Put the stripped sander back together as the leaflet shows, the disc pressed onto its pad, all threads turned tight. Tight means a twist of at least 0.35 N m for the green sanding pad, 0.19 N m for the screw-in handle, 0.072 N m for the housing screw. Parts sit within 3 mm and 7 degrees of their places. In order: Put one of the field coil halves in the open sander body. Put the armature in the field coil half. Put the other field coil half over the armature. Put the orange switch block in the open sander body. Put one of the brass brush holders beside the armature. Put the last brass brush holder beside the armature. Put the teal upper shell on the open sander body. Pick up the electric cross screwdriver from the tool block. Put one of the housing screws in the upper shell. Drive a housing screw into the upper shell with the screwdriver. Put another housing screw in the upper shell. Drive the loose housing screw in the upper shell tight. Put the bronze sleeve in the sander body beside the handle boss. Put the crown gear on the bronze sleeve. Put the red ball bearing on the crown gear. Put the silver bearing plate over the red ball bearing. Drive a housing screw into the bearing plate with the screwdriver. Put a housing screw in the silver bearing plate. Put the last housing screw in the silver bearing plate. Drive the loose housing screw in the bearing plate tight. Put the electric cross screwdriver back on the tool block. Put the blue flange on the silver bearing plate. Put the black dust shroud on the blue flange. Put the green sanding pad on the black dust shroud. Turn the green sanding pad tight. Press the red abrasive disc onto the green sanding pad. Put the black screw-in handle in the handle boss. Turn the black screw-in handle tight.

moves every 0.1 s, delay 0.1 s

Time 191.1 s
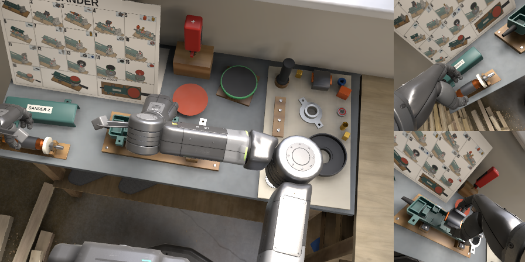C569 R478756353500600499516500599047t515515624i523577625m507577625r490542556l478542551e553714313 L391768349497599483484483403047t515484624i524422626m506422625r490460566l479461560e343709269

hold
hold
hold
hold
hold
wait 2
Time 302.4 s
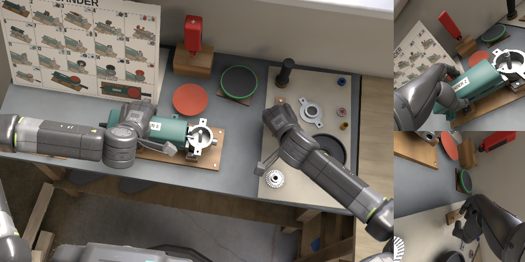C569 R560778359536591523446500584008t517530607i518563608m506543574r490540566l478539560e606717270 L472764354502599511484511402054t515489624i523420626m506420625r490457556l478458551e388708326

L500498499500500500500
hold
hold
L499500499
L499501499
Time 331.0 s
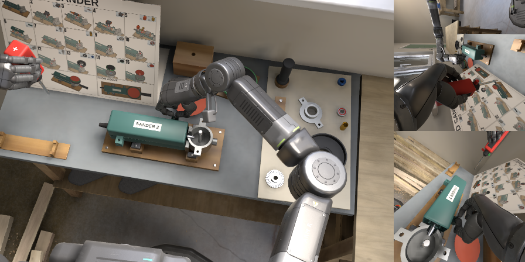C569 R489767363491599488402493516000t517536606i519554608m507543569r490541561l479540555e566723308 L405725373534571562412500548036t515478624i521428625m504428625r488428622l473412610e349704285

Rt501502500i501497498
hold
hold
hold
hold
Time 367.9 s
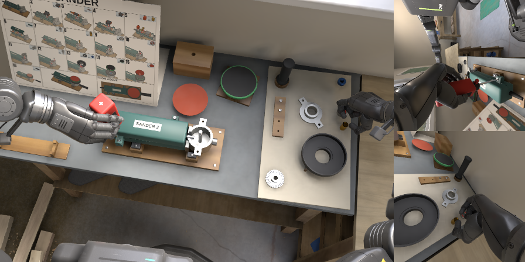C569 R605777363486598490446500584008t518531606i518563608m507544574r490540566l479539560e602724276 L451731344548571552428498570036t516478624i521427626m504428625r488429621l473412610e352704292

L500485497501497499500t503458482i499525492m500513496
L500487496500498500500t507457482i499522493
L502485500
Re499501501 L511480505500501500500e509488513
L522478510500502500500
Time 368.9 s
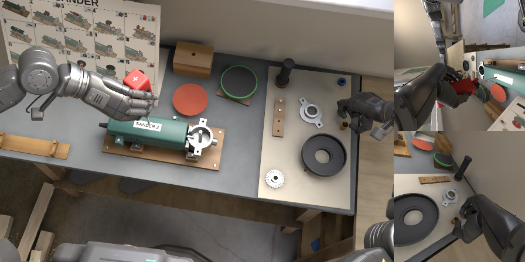C569 R605777362486598490446500584008t518531606i518563608m507544574r490540566l479539560e602724276 L475720354550571550431497573035t519477624i520427626m503428626r488430621l473412610e370694312

L537503516501503500500e536498526
L524504510501502500500e523501516
L510507503e510503507
L500506500500501499500e502504502
hold
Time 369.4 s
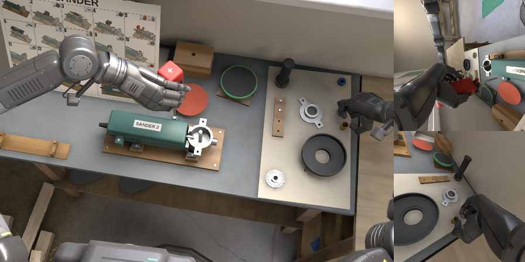C569 R605777362485598491446500584008t518531606i518563608m507544574r490540566l479539560e602725275 L487723359551571548434497575035t519478624i522427626m503428626r488429621l473412610e381694320

Lt499459483m501513495
hold
hold
hold
hold
hold
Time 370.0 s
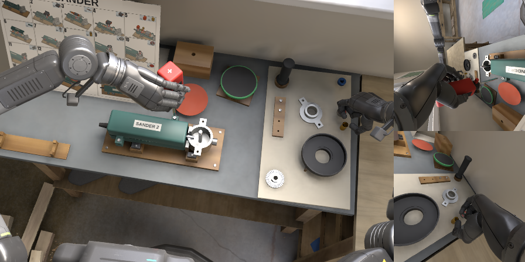C569 R605777362485598491446500584008t518531606i518563608m507544574r490540566l479539560e602724276 L487723359552571548434497575035t518478624i522427626m504428626r488429621l473412610e381695320

hold
L498498499
Lt498459483
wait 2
L498504498502499500500
L499509498504500500500
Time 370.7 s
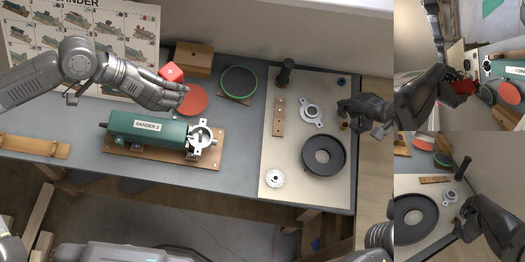C569 R605777362485598491446500584008t518531606i518563608m507544574r490540566l479539560e602724276 L487723359552571548434497575035t516478624i522427626m504428626r488428621l473412610e380695320

L499510498504500500500
L498508499
L498504499
hold
hold
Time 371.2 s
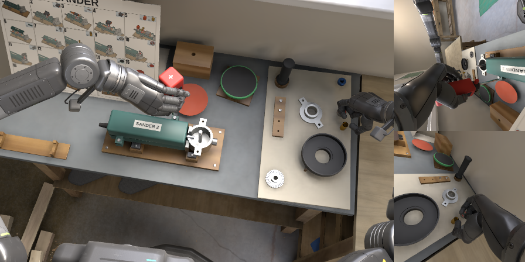C569 R605777362485598491446500584008t518531606i518563608m507544574r490540566l479539560e602724276 L487728359551569551434494575035t516478624i522427626m504427626r488428621l473412610e379697320

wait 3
L499498499500500500500
hold
hold
L498498499498500499500
L498498499497500497500
L498499499
hold
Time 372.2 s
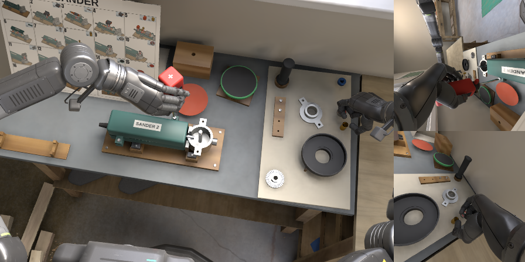C569 R605777362485598491446500584008t518531606i518563608m507544574r490540566l479539560e602724276 L487728359553569549434498575035t516478624i522427626m504427626r488428621l473412610e379698320

hold
Lt501459483m501514495
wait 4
L499499499
L499501499
L499502499
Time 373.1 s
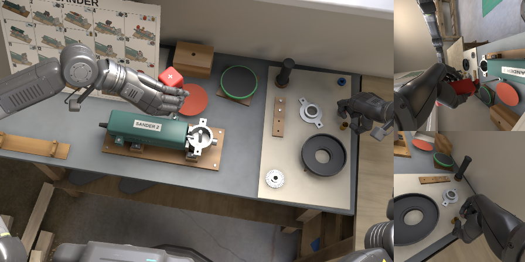C569 R605777362486598491446500584008t518531606i518563608m507544574r490540566l479539560e602724276 L487728359553569549434498575035t516478624i522427626m504427626r488428621l473412610e379698320

L499502499
L498503499
L498503499
L498505499
L499506499
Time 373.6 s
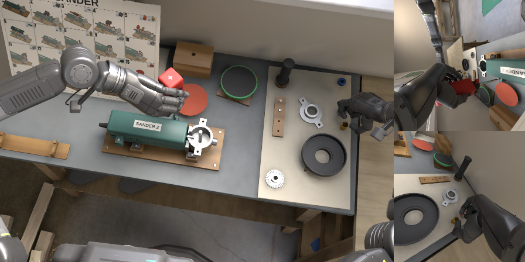C569 R605777362486598491446500584008t518531606i518563608m507544574r490540566l479539560e602724276 L487730359553569549434498575035t516478624i522427625m504427626r488428621l473412610e379699320

Lt503459483
L499506500
hold
hold
hold
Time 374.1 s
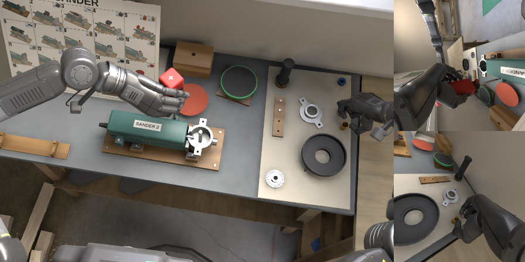C569 R605777362485598491446500584008t518531606i518563608m507544574r490540566l479539560e602724276 L487730359554568550434498575035t515478624i522427625m504427626r488428621l473412610e379700320

hold
L498506499
hold
hold
L499506500
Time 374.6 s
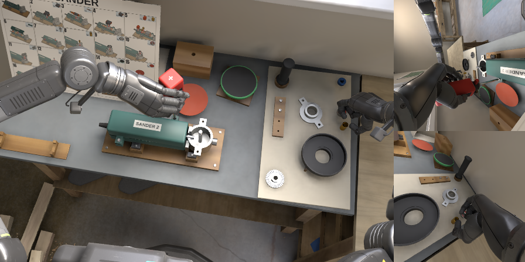C569 R605777362485598491446500584008t518531606i518563608m507544574r490540566l479539560e602724276 L487730359554568550434498575035t515478624i522427625m504427626r488428621l473412610e379700320

hold
Lt505459483
hold
L498506499
hold
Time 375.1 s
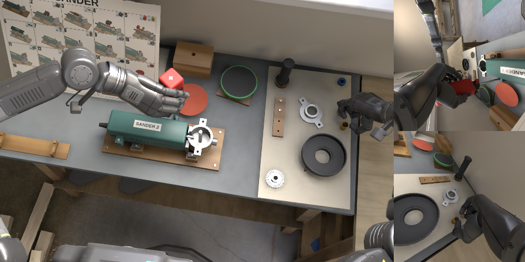C569 R605777362486598491446500584008t518531606i518563608m507544574r490540566l479539560e602724276 L487730359554568550434498575035t515478624i522427625m504427626r488428621l473412610e379700320

hold
L499506500
Le502498501
hold
L498506499
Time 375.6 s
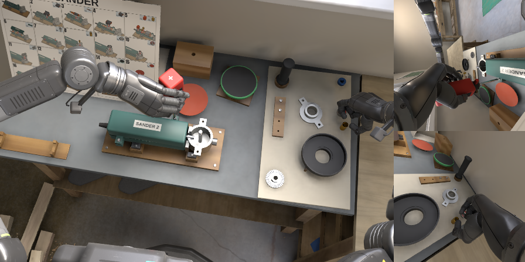C569 R605777362485598491446500584008t518531606i518563608m507544574r490540566l479539560e602724276 L487730359554568550434498575035t516478624i522427625m504428625r488428621l473412610e379699320

hold
L498507499
hold
hold
hold
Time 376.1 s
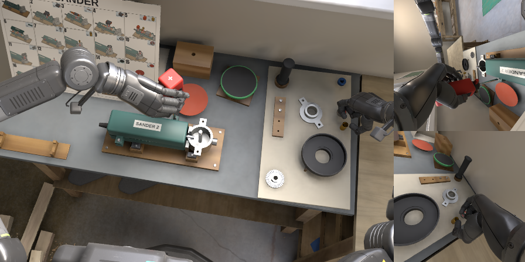C569 R605777362486598491446500584008t518531606i518563608m507544574r490540566l479539560e602724276 L487731359554568550434498575035t516478624i522427625m504428625r488428621l473412610e379699320

hold
hold
hold
hold
hold
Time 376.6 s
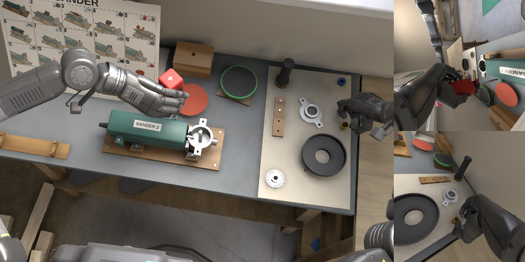C569 R605777362486598491446500584008t518531606i518563608m507544574r490540566l479539560e602724276 L487731359554568550434498575035t516478624i522427625m504428625r488428621l473412610e379699320

L499506499
hold
hold
hold
hold
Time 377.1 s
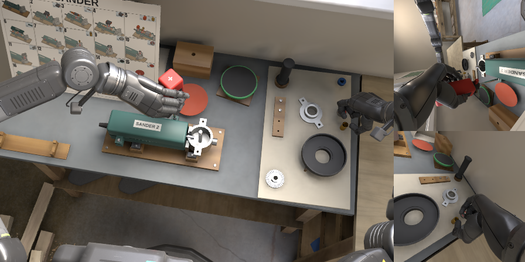C569 R605777362486598491446500584008t518531606i518563608m507544574r490540566l479539560e602724276 L487731359554568550434498575035t516478624i522427625m504428625r488428621l473412610e379699320

hold
hold
hold
hold
hold
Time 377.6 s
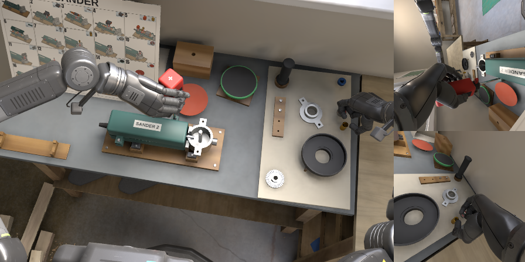C569 R605777362485598491446500584008t518531606i518563608m507544574r490540566l479539560e602724276 L487731360553568550433497574035t518477624i521426626m504427626r488428621l473412610e379699320

L498506498
Lt500462485i499529491m500516494r500506498
hold
hold
hold
hold
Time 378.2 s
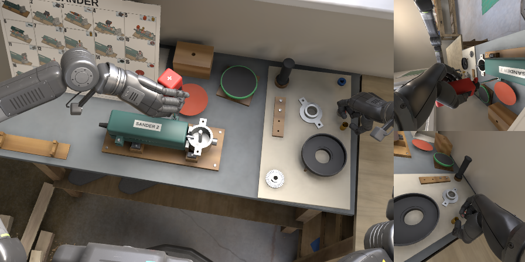C569 R605777362486598491446500584008t518531606i518563608m507544574r490540566l479539560e602724276 L486731360552568551433497574035t519476623i520425626m503427626r487429621l473412610e379699320

hold
Lt499462485m502515494r501506499
hold
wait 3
Rt499496500i499504500 L500503498499500500500
R499500499t499494501i499506500 L500500498499499500500t498462485r501507498
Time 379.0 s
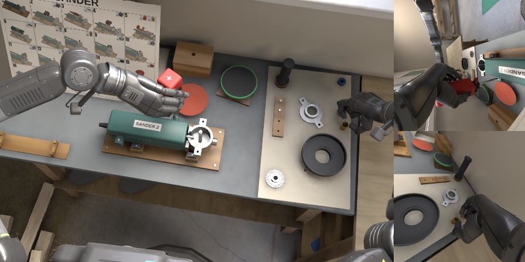C569 R605777362486598491446500584008t518531606i518564608m507544574r490540566l479539560e602724276 L486731360552568551432497574035t518476623i520426626m503427626r488429622l473412610e378699319

R499507499t499495500 L501497497499498500500
R499514500 L501494497499497500500
R499516500 L501492497499497500500
R499513499 L500489497500497499500t497461484i500526491r500506499
R499507498 L500487497501497498500
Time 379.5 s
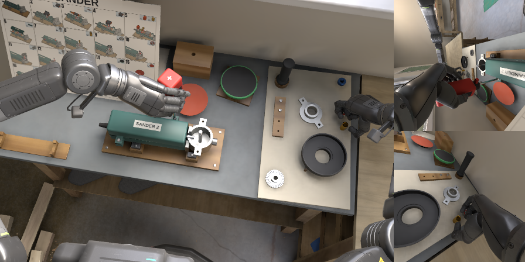C569 R605783363485598490446500584016t517525606i517569608m507544575r490540566l479539560e601727276 L487730359548570552428497570035t518478624i521427626m504428626r488429621l473412610e378696319

L498489497500497499500
L496487499t500459483i499523493
L492482501
L478483504500502500500e489499493
R499499499 L463487506500505500500e481503488
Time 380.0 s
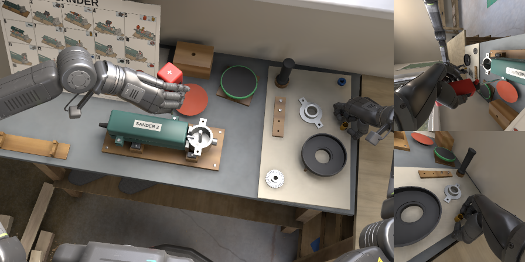C569 R605784362485598491446500584016t517525606i517569608m507544575r490540566l479539560e601728277 L486724359547569554426498567036t515479624i522428625m504428625r488428622l473412610e377694318

L454490506500506500500
L453492506501506499500
L453494507501506499500t502458483r500507498
L453494507500507500500e485505487
L455494506500507501500
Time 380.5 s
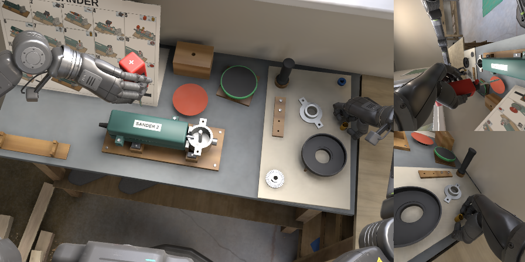C569 R605784362486599491446500584016t517525606i517569608m507544575r490540566l479539560e601728277 L464719363553568550433498574036t515479624i522428625m504428625r488428622l473412610e367698310

L459494506500506500500
L469496504500504500500
L479497503500502500500
L490498501
hold
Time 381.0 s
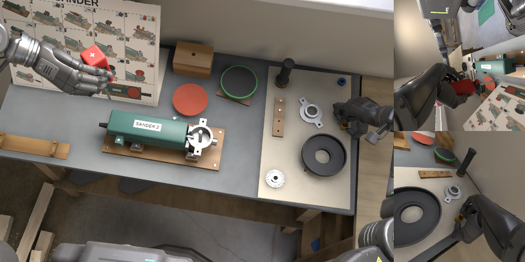C569 R604784363486599491446500584016t517525606i517569608m507544575r490540566l479539560e601728277 L446717365557568545440498580036t515479624i521428625m504428625r488428621l473412610e362700306

hold
Lt503458483m500514495
L500498498
hold
Rt501505500i501495500
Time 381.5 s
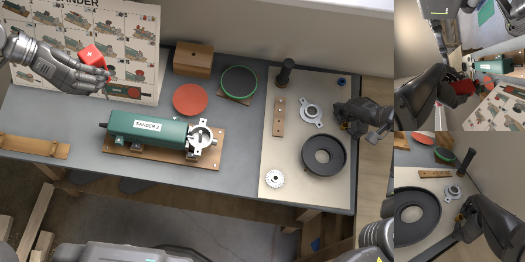C569 R604784363486598491446500584016t517525606i517569608m507544575r490540566l479539560e601728277 L445717366557569545440498580036t515479624i521428625m504428625r488429621l473412610e362700306

hold
Ri500495500
Rt500502500i500495500
Ri501495500
Rt500501500i501495500
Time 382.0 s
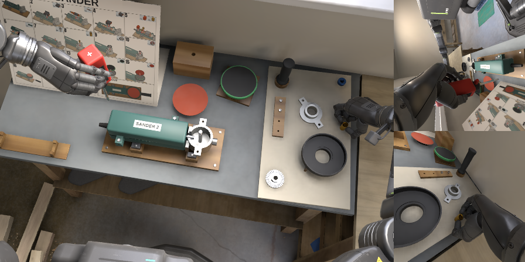C569 R605784363486599491446500584008t518530606i518563608m507544575r490540566l479539560e601728277 L445717366557569545440498580036t516479624i521428625m504428625r488429621l473412610e362700306

Rt500502500i501495500
Rt500504500i500495500
Rt500500499i500499499
Rt500503498i500497498m500500498r500500498l500500498
Ri501496497m500500497r500500497l501500497
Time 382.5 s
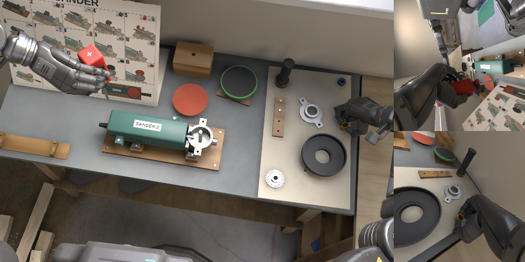C569 R604784363486599491446500584005t518531607i518559609m507544575r490540566l479539560e601728277 L445717366557569545440498580036t516479624i521428625m504428625r488429621l473412610e362700306

Rm500500497
Rt500504499i501495498m500500497r500500497l501501497
Rm500500497r500500497
Rm500500497l500500498
Rm500500497r500500497l500500498
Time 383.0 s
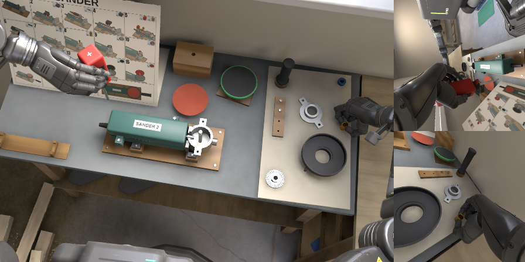C569 R604784363486599491446500584004t518533606i518559608m507544570r490540561l479540555e601728277 L445717366557569545440498580036t516479624i521428625m504428625r488429621l473412610e362700306

hold
Rm500500497r500501497l500501498
hold
Ri501494497m500500497l500501498
Lt504458483
Rm500501498r500501499l500501499
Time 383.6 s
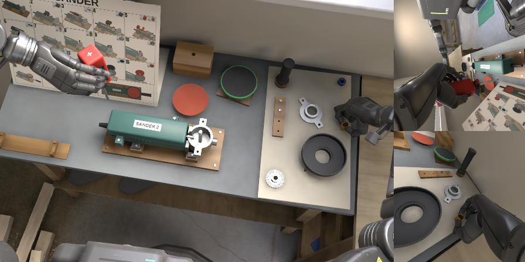C569 R605784363486599491446500584004t518533606i518559608m507544564r490541557l478541552e601728277 L445717366557569545440498580035t516479624i521428625m504428625r488429621l473412610e362700306

hold
R499495499
R499488499r499501499
R491481498e507490493
R477477496e511489486
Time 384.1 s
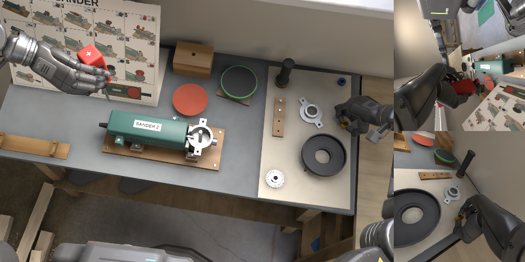C569 R604781363486599491446500584004t518533606i518559608m507545563r490542556l478542551e601727276 L446717366557569545440498580035t517479624i521428625m504429625r488430621l473412610e362700306

R463478493e512492482
R452481492e510494483
R446484492e507494487 Lt501458483m500513495
R445484492e505494492
R445484492e502495498
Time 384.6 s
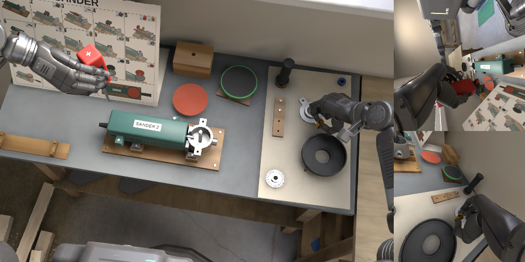C569 R582772359486599491446500584004t518533606i518559608m507545563r490542556l478542551e607722268 L445717365557569545440498580035t517479624i521428625m503429625r488430621l473412610e362700306

R445485492500500501500e500495502
R445484492
R445485491
R445483492
R445484492
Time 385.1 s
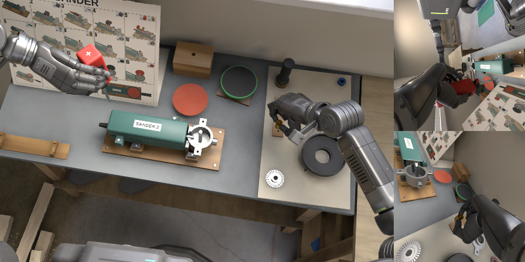C569 R550763355486599491446500584004t518533606i518559608m507545563r490542556l478542551e606719270 L445717366557569545440498580035t517479624i521428625m503429625r488430621l473412610e362700306

R445485491
R446485491e489493521 Lt500458483
R446485491
R446484492
R448485492
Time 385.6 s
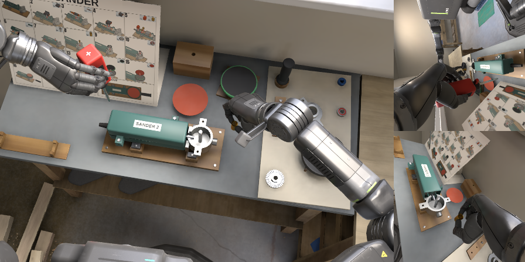C569 R524757351486599491446500584004t518533606i518559608m507545563r490542556l478542551e601717279 L445717366557569545440498580035t517479624i521428625m503429625r488430621l473412610e362700306

R451485492
R463492494
R479502496
R493506498e496500504
R500504498
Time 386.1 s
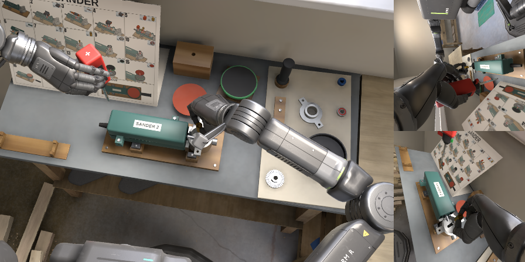C569 R505754349486598490446500584004t518533606i518559608m507545563r490542556l478542551e592716291 L445717366557569545440498580035t517479624i521428625m503429625r488430621l473412610e362700306

hold
hold
hold
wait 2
Lt499458483
hold
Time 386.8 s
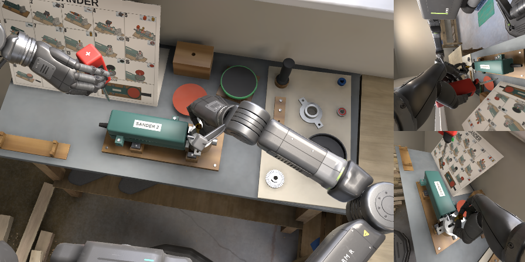C569 R505755349485598491446500584004t518533606i518559608m507545563r490542556l478542551e592716291 L445717366557569545440498580035t516479624i521428625m503429625r488430621l473412610e362700306

hold
hold
hold
R501499499
R502499499
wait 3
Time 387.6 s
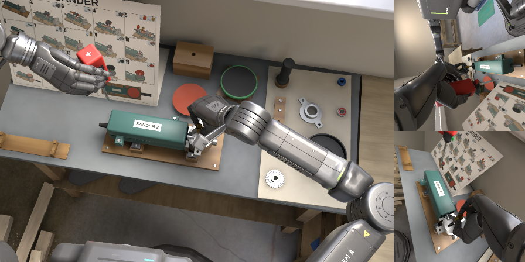C569 R505755349485598491446500584004t518533606i518559608m507545563r490542556l478542551e592716291 L445717366557569545440498580035t515479624i521428625m503429625r488429621l473412610e362700306

R502500498502499501500
R504501497504499502500
R504502497503500502500
R502502498
R501502499
R500503499
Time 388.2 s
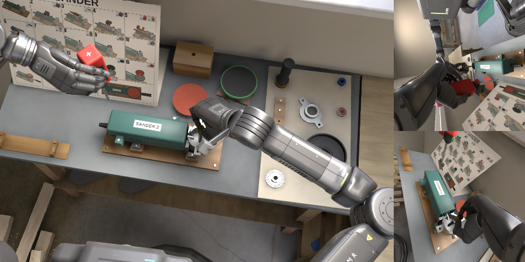C569 R506756348483598494446496584004t518533606i518559608m507545563r490542556l478542551e594717288 L445717366557569545440498580035t515479624i521428625m503429625r488429621l473412610e362700306

R500505499
R501506499
R501509499
R501512498
R500514499
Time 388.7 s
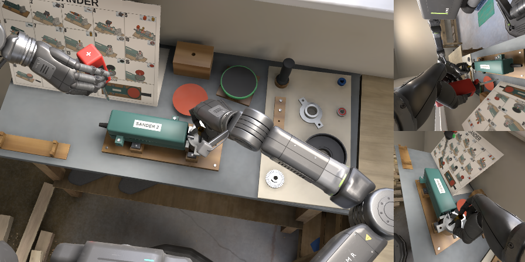C569 R506759348483598494446496584004t518533606i518559608m507545563r490542556l478542551e594719288 L445717366557569545440498580035t515479624i521428625m503429625r488429621l473412610e362700306

R501515499
R501514499
R501510499
R501505499
R501502499
